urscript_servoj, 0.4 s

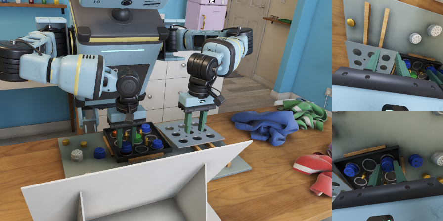R joints 127 25 -101 103 -86 82 -104, 483 -81 55, -1 -1 -100, 1 -100 1, 31. L joints 134 29 -102 93 100 -84 63, 545 130 109, 1 1 -100, 1 -100 -1, 40. Torso joints 350. Base. Camera 1213 -309 557, -80 40 -44, 41 91 8
servoj([2.2175, 0.4412, -1.7552, 1.7954, -1.5030, 1.4263, -1.8127]) # right
rq_move(184) # right
servoj([2.3351, 0.5006, -1.7762, 1.6185, 1.7487, -1.4657, 1.0980]) # left
rq_move(162) # left
set_torso([0.350])
set_base([0.000, 0.000, 0.0000])

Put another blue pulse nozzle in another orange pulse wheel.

servoj([2.2032, 0.4400, -1.7637, 1.7940, -1.5190, 1.4140, -1.8112]) # right
rq_move(209) # right
